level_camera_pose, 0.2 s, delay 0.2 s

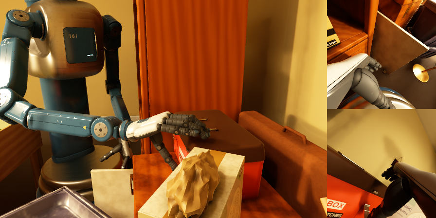R 69 335 697, 75 62 -22, 60 -78 -17, 136, tips 21 -14 175, 30 149 177, 6 149 178, -18 150 173, -40 147 146. L -323 717 1256, -64 66 -38, -74 -42 53, 136, tips 22 15 175, 30 -149 177, 6 -149 178, -18 -150 173, -40 -147 146. Camera 1071, -1 28 96, 100 3 0
R517584424575562478560422483136t500500500i500500500m500500500r500500500l500500500 L419679564436566462426458553136t500500500i500500500m500500500r500500500l500500500

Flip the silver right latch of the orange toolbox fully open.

R517582425575563479561422484136t500497500
